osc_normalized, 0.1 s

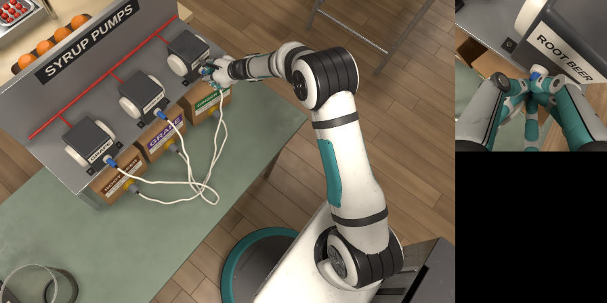R 719 -282 277, 67 3 -74, -19 -96 -21, 9, tips 0 -12 144, 10 -4 144, 5 9 143, -8 13 145, -14 -6 145. Base. Camera 244 256 1321, 21 -31 -93, -77 -64 4

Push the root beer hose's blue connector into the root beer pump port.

[-0.002, 0.000, -0.004, 0.000, 0.000, 0.000, 0.93, 0.000, -0.017, 0.009, 0.018, -0.007, 0.009, 0.010, 0.011, 0.006, -0.007, 0.015, 0.007, -0.015, -0.007, 0.006, 0.000, 0.000, 0.000]
